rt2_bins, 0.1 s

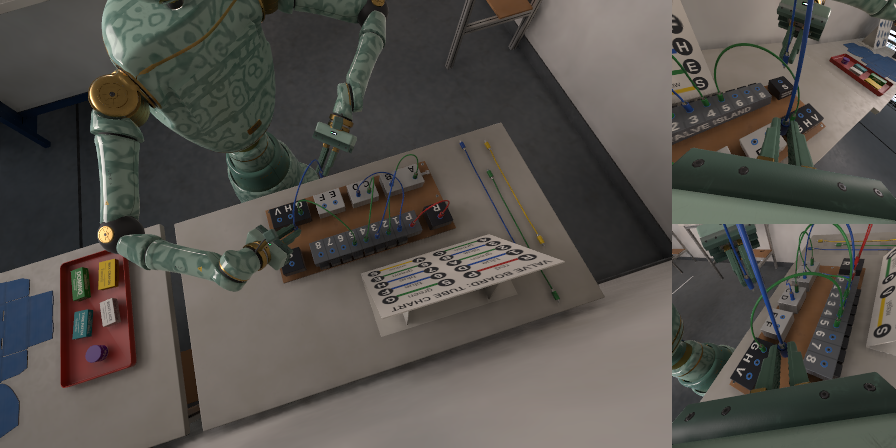R 522 -187 999, -3 80 -60, 100 3 -1, 12. L 462 1 1000, 20 -84 -50, -97 -24 1, 12. Base. Camera 823 -272 1801, -26 20 -94, 76 65 -7

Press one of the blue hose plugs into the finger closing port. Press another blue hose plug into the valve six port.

0 128 128 128 128 128 128 255 128 128 128 128 128 128 254 133 128 131
